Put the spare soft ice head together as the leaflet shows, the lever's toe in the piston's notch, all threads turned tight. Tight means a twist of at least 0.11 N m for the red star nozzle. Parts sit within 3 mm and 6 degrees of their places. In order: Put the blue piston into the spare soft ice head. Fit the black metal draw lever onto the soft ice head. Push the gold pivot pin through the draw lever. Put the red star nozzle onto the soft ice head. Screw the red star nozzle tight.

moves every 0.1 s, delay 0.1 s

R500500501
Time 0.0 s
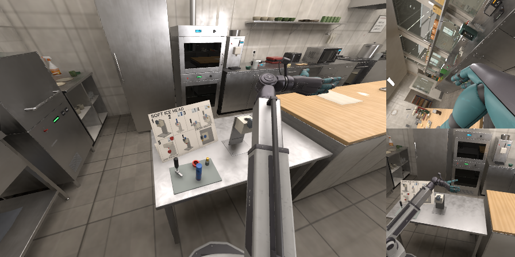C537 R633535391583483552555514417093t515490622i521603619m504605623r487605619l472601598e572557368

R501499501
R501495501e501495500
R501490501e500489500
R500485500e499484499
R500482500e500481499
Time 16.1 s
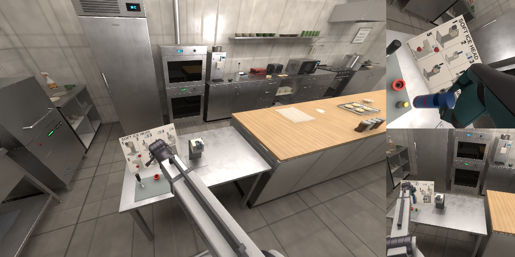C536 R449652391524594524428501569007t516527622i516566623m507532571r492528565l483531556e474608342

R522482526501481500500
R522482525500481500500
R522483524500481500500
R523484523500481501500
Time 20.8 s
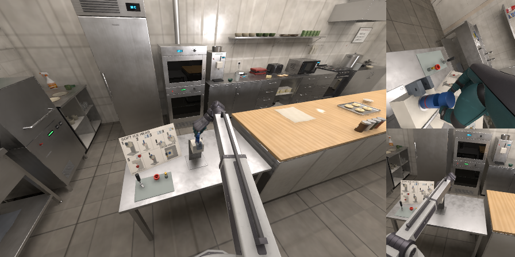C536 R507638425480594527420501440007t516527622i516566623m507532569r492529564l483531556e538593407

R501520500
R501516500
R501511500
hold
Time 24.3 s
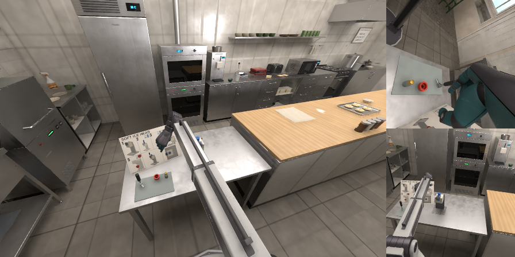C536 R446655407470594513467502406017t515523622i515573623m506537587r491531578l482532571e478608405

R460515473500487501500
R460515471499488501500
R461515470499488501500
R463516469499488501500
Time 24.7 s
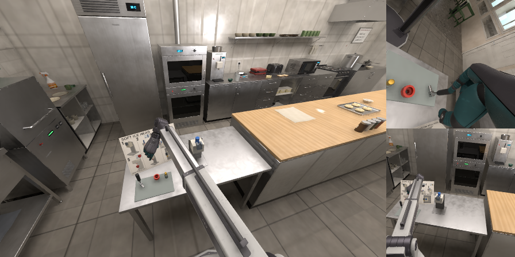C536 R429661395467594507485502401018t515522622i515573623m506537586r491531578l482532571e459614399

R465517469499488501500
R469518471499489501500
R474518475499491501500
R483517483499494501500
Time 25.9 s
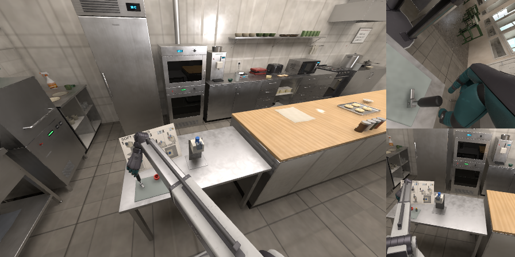C536 R408676376466594497509500400018t515522622i515573623m506537586r491531578l482532571e436627386

R501521500t500502500
R501514500t500505500i500497500
R500506500t500508500i500493500
Rt500510500i500491499
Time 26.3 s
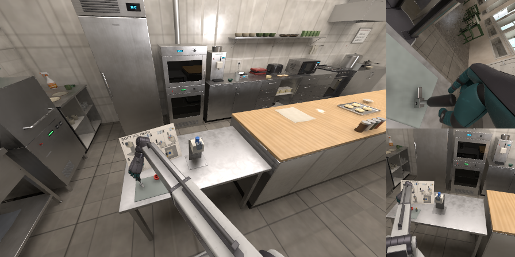C536 R408685376466594497509500400017t515523622i515573623m506537586r491531578l482532571e435635386

Rt500501500i500498500
Rt501505498i501496499m500499499r500499498l501500499
Rt501509497i501492499m500498496r500499496l501499497
Rt501511497i501489498l502499496
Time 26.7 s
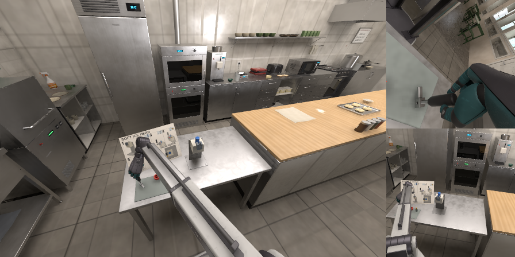C536 R408685376466594497509500400007t515530622i515567623m506537586r491531578l482532571e435635386

Rm500498496r500499496l502499496
Rt501510497i502489498m500498496r500499496l502500496
Rt501511497m500499496r500499496l501499496
R502498501m500499496r500499496l501499496
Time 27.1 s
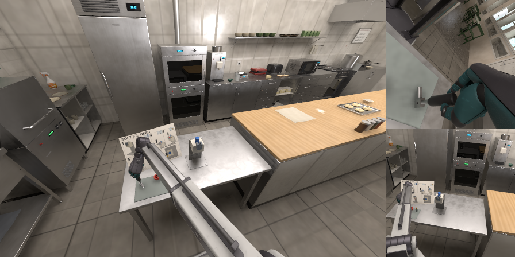C536 R408685376466594497509500400003t515532621i515565623m506534581r492530574l483531565e435635386

R502489501500501501500m500499496r500499496l501499496
R503479502500502501500t501512496m500499496r500499496
R510471505500506500500m500499496r500499496l500501498
R519468508499511500500m501499496r500499496
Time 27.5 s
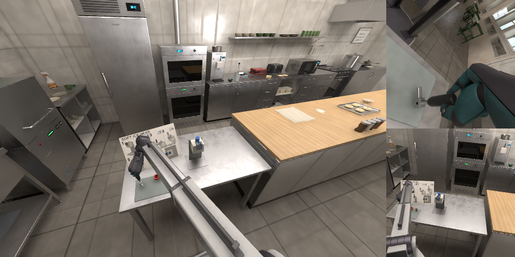C536 R408681376465594498507500400002t515531622i516563622m506533576r492529570l484529560e437631386

R525473510499516500500
R526480509500518500500m500500497r500500497l500501499
R526484508500519500500
R524485507500519500500
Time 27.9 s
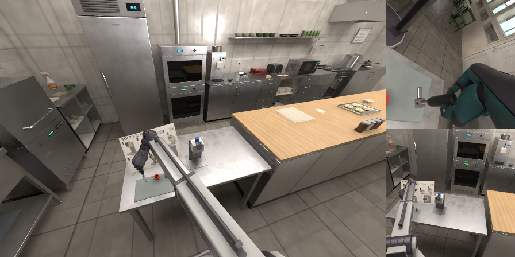C536 R416671380466594503490500401002t515531622i516564622m507532573r492528567l483530558e450622386

R523486506499519500500m500500498r500501497
R522486505500520500500
R522486504500520500500
R521487504500519500500
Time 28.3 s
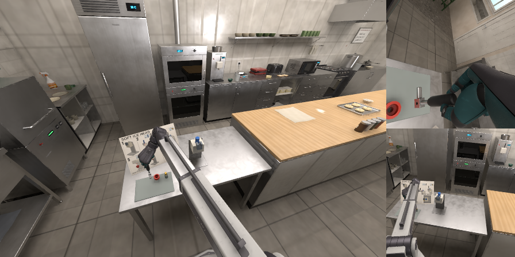C536 R426665383468594512463499407002t515531622i516564622m507532570r492529565l483531557e464617382

R521488505500519500500
R521488506500519500500
R521488506500519501500
R520489505500519501500
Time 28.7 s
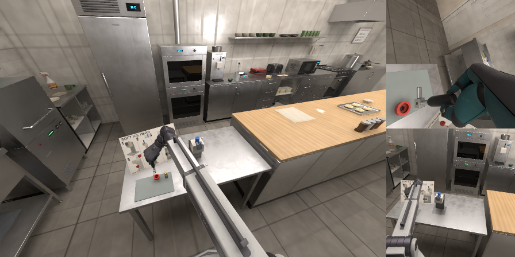C536 R434660385473594521438500422002t515531622i516563622m507532570r492529564l483531557e477613376

R520490504500519500500
R519490504500519500500
R518489504500519500500
R518490504500519500500
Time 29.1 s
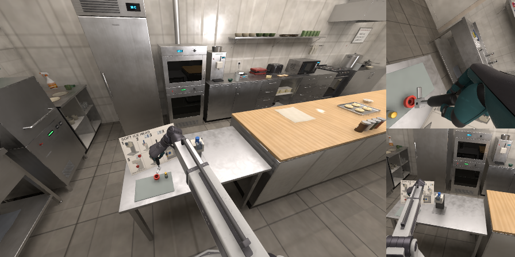C536 R443655387480594528416499445002t515531622i516563622m507532570r492529564l483531557e486609369

R518490504500519500500
R518491504500519500500
R518491503500519500500
R518491503501519500500
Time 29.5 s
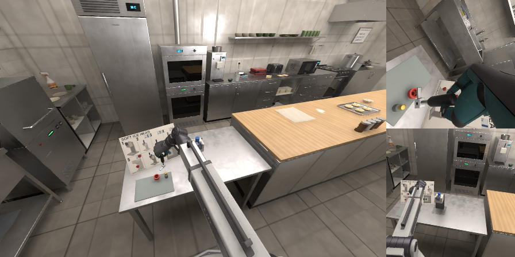C536 R451651389489594532404498471002t515531622i516563622m507532570r492529564l483531557e493606362

R517491504501520500500
R517491504500520500500
R517491504500519500500t502513496l501500500
R517491503500519500500
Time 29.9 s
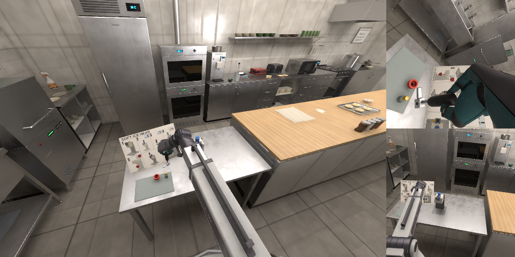C536 R457648390497594534400498496002t515531622i516563622m507532570r492529564l483531557e498603355

R517492503500519500500
R517492503500519499500
R517492504500519499500
R517492504501519500500
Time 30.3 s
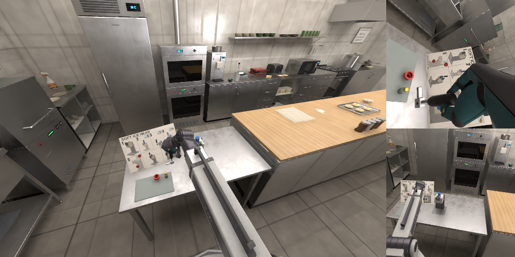C536 R465644391507594533404498527002t515531622i516564622m507532570r492529564l483531556e500601349

R517492503501519500500
R516492503500519500500
R516492503500519499500
R517492503500520499500
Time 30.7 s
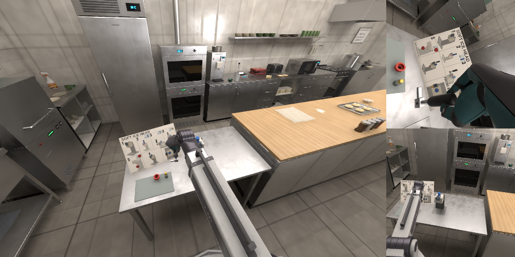C536 R473640393516594530415498552002t515531622i516564622m507532570r492529564l483531556e501598344

R517493503500520500500
R517493503500519500500
R518492503500519499500
R518492504500519499500
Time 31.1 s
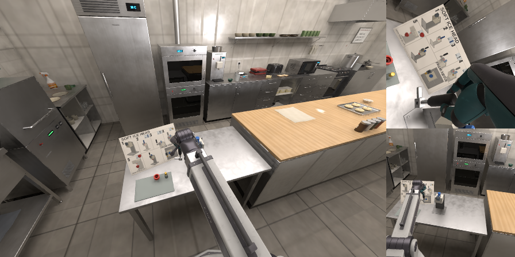C536 R480637393523594524433498574002t516531622i516564622m507532570r492529564l483531556e500596342

R518493504500519499500
R518493503500519499500
R519493503500519499500
R519493503500520499500
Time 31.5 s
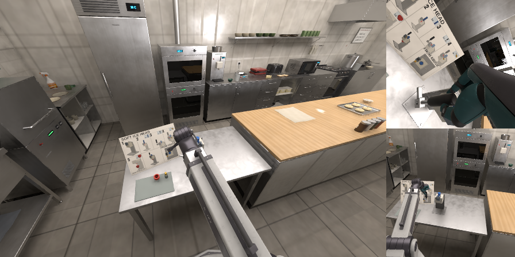C536 R486635394529594518453498588002t516531622i516564622m507532570r492529564l483531556e499593341

R519493503500520500500
R519493503500519500500
R520493502500519499500
R520493502500519499500
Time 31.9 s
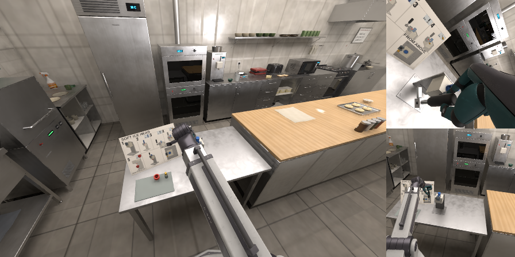C536 R495631395532594508484497599002t516531622i516564622m507532570r492529564l483531556e499591343

R520493501499519499500
R520493501499520499500
R521492502500520499500
R522492503500519500500
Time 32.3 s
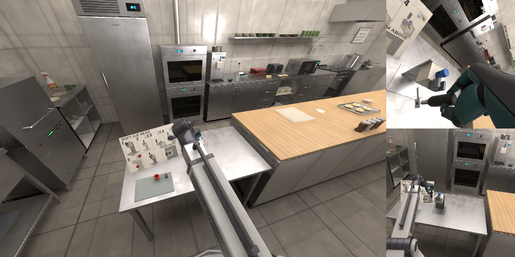C536 R503628395533594499512497599002t516531622i516564622m507532570r492529564l483531556e498588346

R523493506499518500500
R521494510499517499500
R514497518500513499500
R506500525500509499500
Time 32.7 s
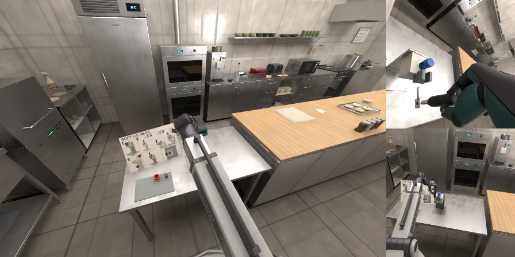C536 R512625397532594490538497592002t516531622i516564622m507532570r492529564l483531556e499585353

R499502525
R497502521500501500500
R498502512
hold
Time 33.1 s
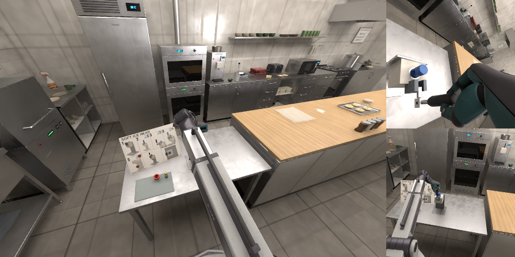C536 R512626406531594487545497589002t516531622i516564622m507532570r492529564l483531556e497585364

hold
hold
R501499504500500501500
R501499507499500502500
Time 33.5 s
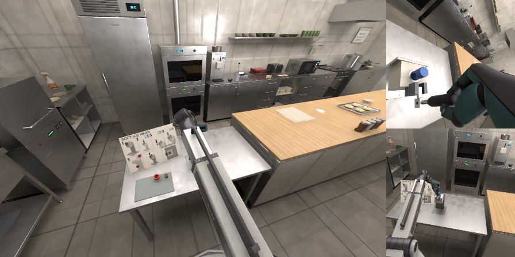C536 R512626407531594487545497589002t516531622i516564622m507532570r492529564l483531556e497586365

R501500508
R500500506
R500500506
R500500505
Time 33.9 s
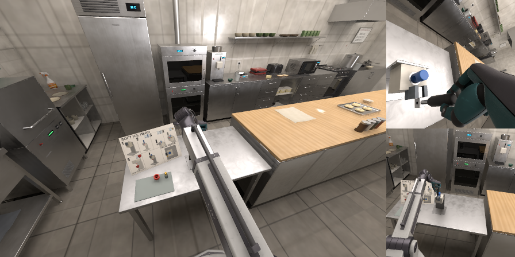C536 R512626409530594486545498589002t516531622i516564622m507532570r492529564l483531556e497585368

R500500504
hold
Rt503513496i501491498
hold
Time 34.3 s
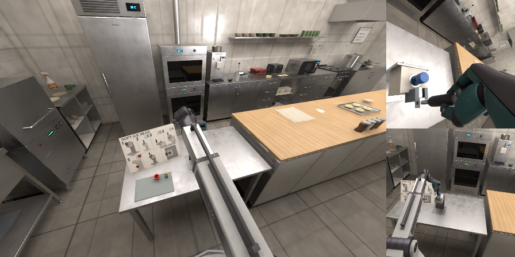C536 R511626411530594486545498589002t516531622i516564622m507532570r492529564l483531556e496585369

R502500501
R501501506497500500500
R500501510494501500500
R499501510
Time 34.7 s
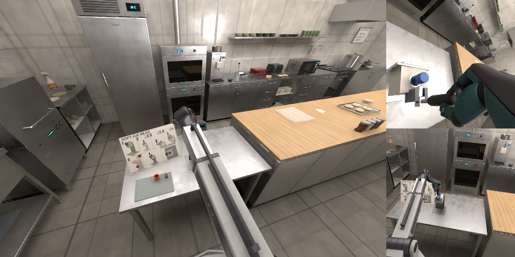C536 R511626411530594486545499589002t517531622i516564622m507532570r492529564l483531556e496585370

R499500507
R500500506
R500499506
R500500506t500513495
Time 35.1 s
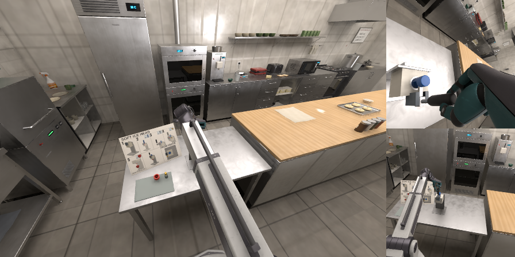C536 R510626414530594481546503589002t517531622i516564622m507532570r492529564l483531556e495584375

R500500505501500500500
R501500502503500501500
R501501499504500501500
R502502497503500501500
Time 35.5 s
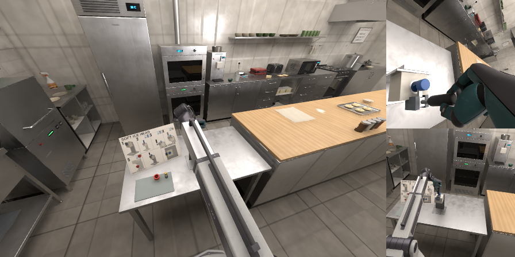C536 R510627416529594483546502589002t516531622i516564622m507532570r492529564l483531556e495585376

R502502498502500501500
hold
hold
Rt501509497i501493498
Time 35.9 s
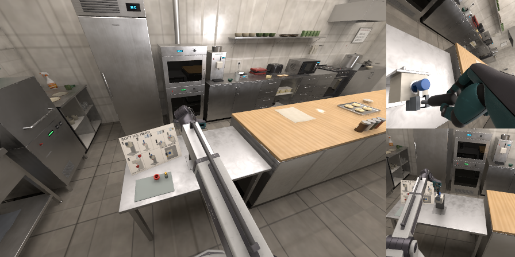C536 R510627415528595486546499589002t516531621i516564622m507532570r492529564l483531556e495586374

R501499501t500503499i500498499r500500499
Rt500499500i500501500r500499500
Rr499500500
Rt500499500r500501500
Rt500499500i500501500r500501500
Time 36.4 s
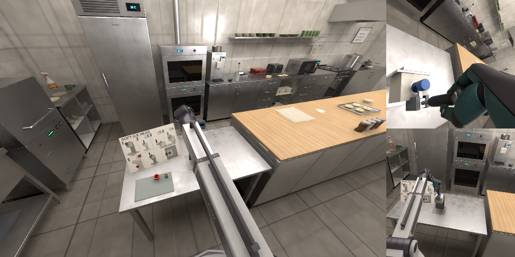C536 R510627416528595486546499589004t516530622i516565623m507532570r493528564l483531556e495585374

Rt500497500i499503501
Rt500493500i499507500m500500504r500500503l500499503
Rm500501506r499501505l499500505
Rm500503512r499501506l499501510
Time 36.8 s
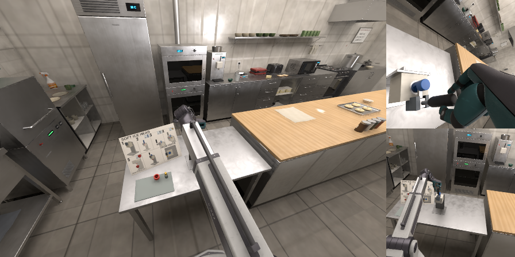C536 R510627416528595486546499589009t516527622i515569623m507532570r493529566l483531557e495585374

Rt499499500m500503508
Rm500501504r500501503l500500503
R502499500m499501503r500501503l500500505
R502490501m499501503r500501503
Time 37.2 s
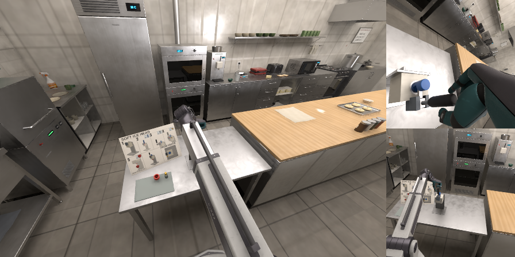C536 R510627416528595486546499589016t515523622i515572623m507535581r492530573l482531565e495585374

R499482501500499500500r499501503
R490484501500495500500m500501503r499500502l501501502
R479494499499490499500r500500502
R470512498499486499500m500501502l500501501
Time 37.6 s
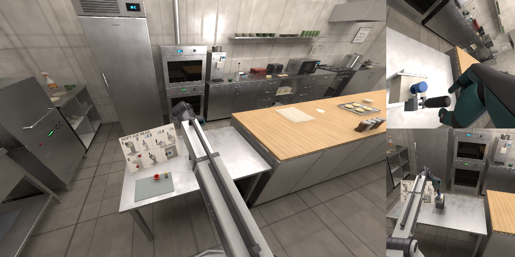C536 R507621416529595487542499591017t515523622i515572623m506536584r491531577l482531569e494581374

R464528497499484499500t500501501i500497500m500500502l500501501
R463536495499483500500t500503501
R463538493499483500500t500503500m500500501
R465539491500483500500
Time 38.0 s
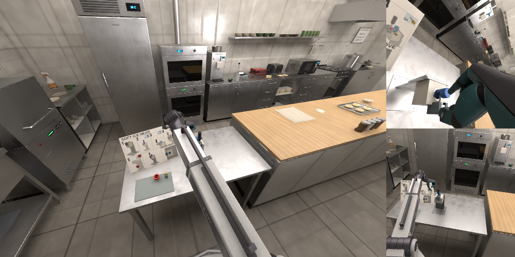C536 R492633414534594493520500598014t515524622i515570623m506536587r492532578l482532570e486589369

R465539490500483500500
R466539489499483501500
R466539487499483501500
R467539485500483501500
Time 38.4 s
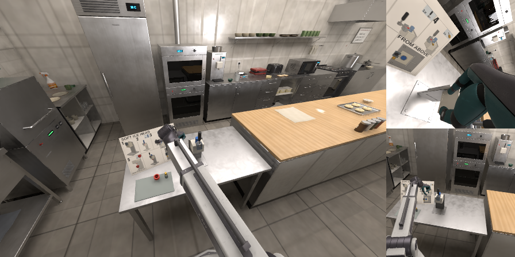C536 R476649410535594501495501600012t515526622i515570623m506536587r492532578l482532570e478602362

R468539484500484500500
R470539482500484501500
R470540480500483501500
R473540479500484501500
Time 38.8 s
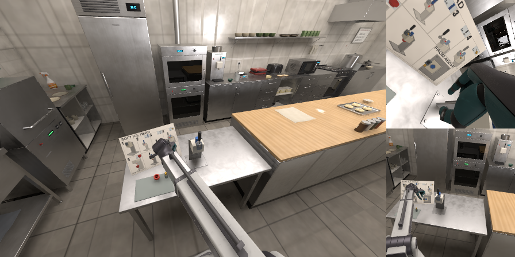C536 R463666402534593510471501596012t515526622i515570623m506536587r492532578l482532570e472616353

R474540479500485502500
R479537481500486502500
R484534483500489501500
R490528489500493501500
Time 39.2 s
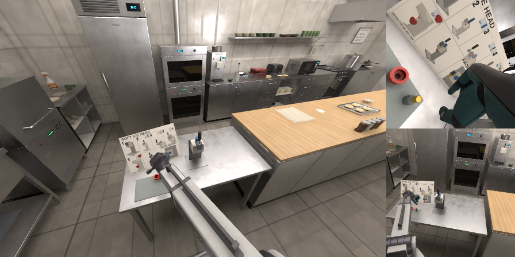C536 R452682394531594517452500587012t515526622i515570623m506536587r492532578l482532570e470630345

R495521494499496501500
R499511498
hold
R501500501500500501500
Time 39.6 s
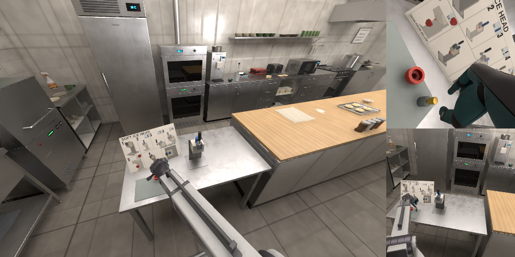C536 R450689391530594518447500585012t515526622i515570623m506536587r492532578l482532570e469638342

hold
hold
R501509501
R501518501
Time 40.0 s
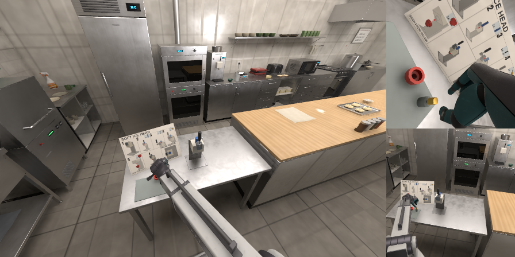C536 R450690392529594518447500585012t515526622i515570623m506536587r492532578l482532570e469638342

R501522501
R501520500t500501500i500496500
R501514500t500505500i501493499
R500506501t500508500
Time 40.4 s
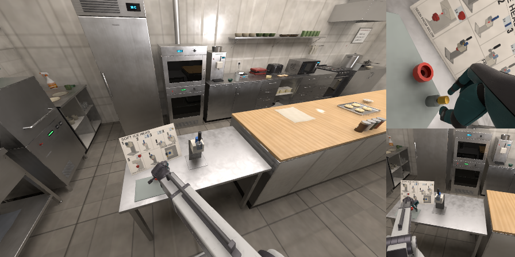C536 R450698391529594518447500585011t515526622i515567623m506536587r492532578l482532570e469644342

R501502501t500510500
Rt500504500i500496500
Rt500504500i500495499
Rt501502498i500502500m500500499r500500499
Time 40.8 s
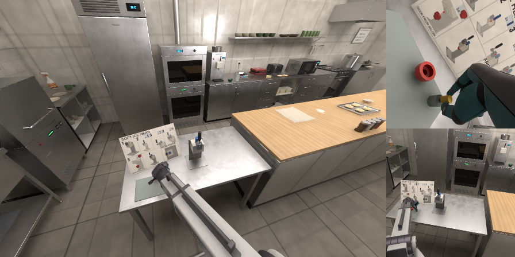C536 R450699392529594518447500585001t515534622i516562622m506536587r492532578l482532570e469646342

Rt501508497i500499500m500499497r500499496l501500498
Rt501511496i501494499m500498496l502499496
Rt500508497i501491498m500498496r500499496
Rt501511497i501490498m500498496r500499496l502499496
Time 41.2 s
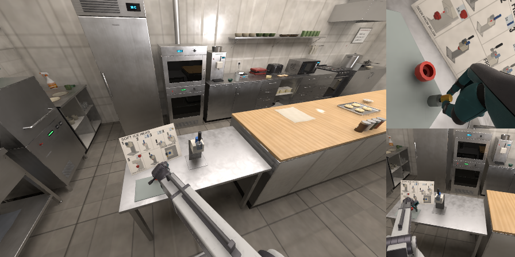C536 R450699392529594518447500585000t515537621i516563622m506535584r492531576l482532568e469646342

R500498501t501512497m500498496r500499496l501499496
R500490501m500499496r500499496l501499496
R501481501t501512496m501499496r500499496l501500496
R502473501t502513495m501499496r500499496l501500497
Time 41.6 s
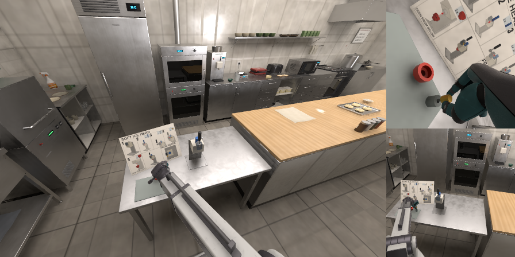C536 R449697392529594518447500585000t515537622i516562622m506533579r492530571l483530562e469645342

R505470501498501501500t502513495m500499496r500499496l501500497
R514472500494501503500m500499496r500499496
R524477498490501506500
R530483496487501509500m500500497r500500496l500501499
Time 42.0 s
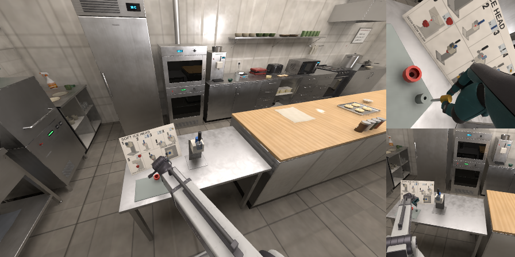C536 R453685391526596513448503585000t515537622i516562622m507532574r492528567l484530559e472634343

R531486495486501511500
R530487495486500512500
R530485495487499514500m500501498r499501498
R529482496488499515500
